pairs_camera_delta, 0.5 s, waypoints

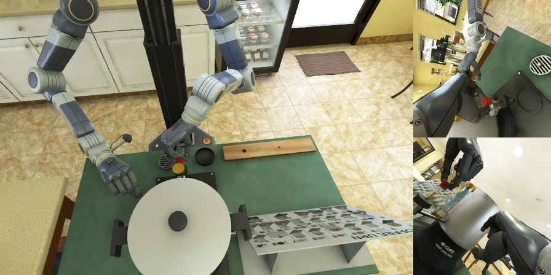R -208 173 647, 48 87 11, 52 -18 -84, 27, tips 15 18 124, 15 76 125, 6 43 74, -10 40 66, -22 39 60. L -87 67 672, 10 88 46, 98 -17 11, 11, tips 15 -28 124, 15 -62 125, 7 -45 62, -10 -42 56, -22 -42 51. Base. Camera 807, -2 -59 -81

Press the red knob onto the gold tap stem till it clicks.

R: position x=+0 y=+0 z=+0 grip=-1 thumb thumb_x=+0 thumb_y=+0 thumb_z=+0 index index_x=+0 index_y=+0 index_z=+0 middle middle_x=+0 middle_y=+0 middle_z=-1 ring ring_x=+0 ring_y=+0 ring_z=+0 little little_x=+0 little_y=+1 little_z=-1 | L: position x=+2 y=+1 z=+2 rotation rx=-0.4 ry=+0.1 rz=-0.1 grip=-11 thumb thumb_x=+1 thumb_y=-10 thumb_z=-3 index index_x=+1 index_y=+10 index_z=-3 middle middle_x=+0 middle_y=+0 middle_z=+0 ring ring_x=+0 ring_y=+0 ring_z=+0 little little_x=+0 little_y=+0 little_z=+0 | base forward=+0 left=+0 turn_left=+0.0
